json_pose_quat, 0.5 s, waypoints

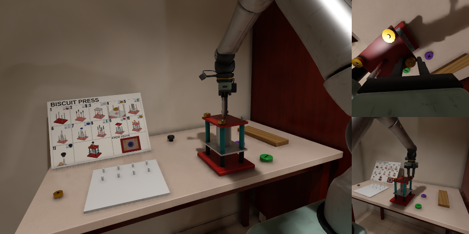R 592 -67 194, 0 0 -100, 85 -53 0, 36. Base. Camera -114 386 387, 92 -31 -24, -34 -94 -6
{"arm": {"position": [0.592, -0.067, 0.194], "rotation": [0.001, -0.875, -0.485, -0.002], "gripper": 0.036}, "base": [0.000, 0.000, 0.000]}

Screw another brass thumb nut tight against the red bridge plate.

{"arm": {"rotation": [0.001, -0.490, -0.871, -0.001]}}
